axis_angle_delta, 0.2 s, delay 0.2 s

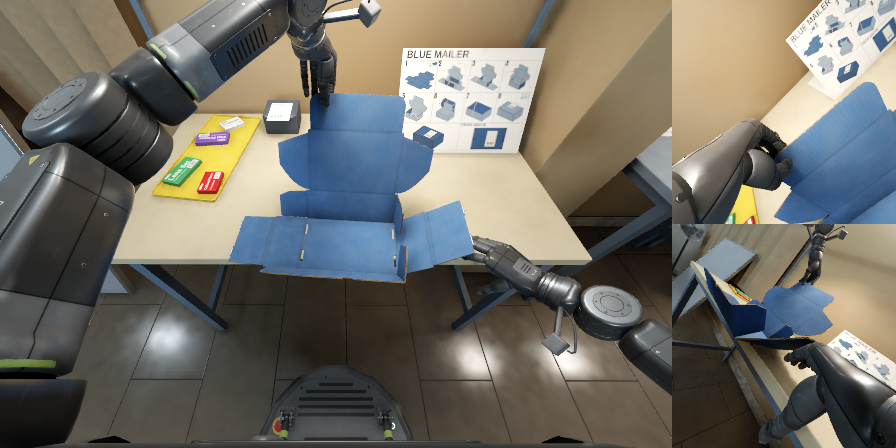R 372 -299 807, 39 35 -85, 63 56 53, 96, tips 15 -12 123, 21 104 125, 4 106 125, -13 106 122, -28 104 102. L 651 22 1052, -8 2 -100, -98 18 8, 0, tips 17 -46 121, 21 -58 125, 4 -57 124, -12 -57 122, -28 -55 109. Base. Head 0 49. Camera 106 -2 1335, 60 0 -80, 0 -100 0

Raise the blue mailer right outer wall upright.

right position: 0.0 0.0 0.0; gripper: 9.5; thumb: -0.1 0.0 0.0; index: 0.1 0.2 0.0; middle: 0.0 0.0 0.0; ring: 0.0 0.0 0.0; little: 0.0 0.0 0.0
left position: -5.7 0.5 1.0; rotation: -0.02 -1.00 -0.01 1.8; thumb: 0.2 -1.7 -0.8; index: 0.0 1.5 -0.6; middle: 0.0 0.5 -0.2; ring: 0.0 0.1 0.0; little: 0.0 0.0 0.0
base: 0.0 0.0 0.0
